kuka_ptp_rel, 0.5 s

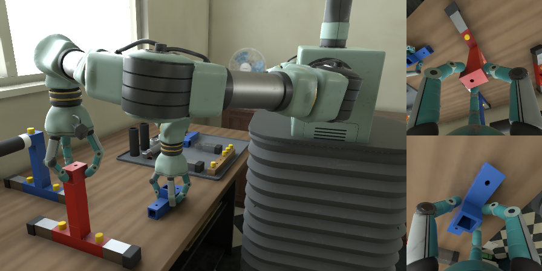R joints 74 -8 -92 84 -142 108 69, 418 142 824, 3 0 -100, -98 20 -3, 33, tips 0 -35 146, 12 15 141, -12 15 141. L joints 99 50 -95 82 -122 113 77, 555 357 993, 1 0 -100, 14 99 0, 42, tips 0 28 145, 25 -14 146, -26 -14 146. Torso joints 352. Base. Camera 132 866 1280, 24 -92 -32, -96 -26 2

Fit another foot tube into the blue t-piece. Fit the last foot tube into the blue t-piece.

R: PTP_REL {A1 5.08, A2 5.64, A3 5.27, A4 9.82, A5 0.93, A6 8.38, A7 5.61}
R: GRIP(62.7)
R: SET_thumb({thumb_x 0.0, thumb_y -0.5, thumb_z 0.1})
R: SET_index({index_x 12.8, index_y 1.2, index_z 3.5})
R: SET_middle({middle_x -13.2, middle_y 2.0, middle_z 3.4})
L: PTP_REL {A1 4.10, A2 -3.00, A3 0.94, A4 4.32, A5 0.36, A6 5.07, A7 4.83}
L: GRIP(62.5)
L: SET_thumb({thumb_x 0.0, thumb_y 5.4, thumb_z 0.6})
L: SET_index({index_x 3.3, index_y -2.2, index_z 0.5})
L: SET_middle({middle_x -3.8, middle_y -2.1, middle_z 0.0})
